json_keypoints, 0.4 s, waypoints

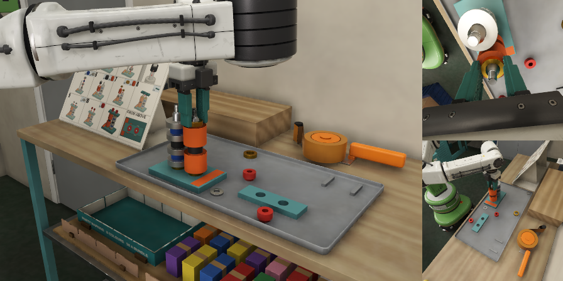R 761 83 152, 0 0 -100, 100 0 0, 34. Camera 248 -585 432, 60 71 -37, 76 -64 0
{"arm": {"points": [761.4, 83.4, 271.9, 733.8, 83.0, 152.0, 787.7, 83.1, 151.8]}}

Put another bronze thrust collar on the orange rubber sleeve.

{"arm": {"points": [760.9, 82.8, 271.5, 725.9, 82.5, 151.7, 794.8, 82.6, 151.4]}}
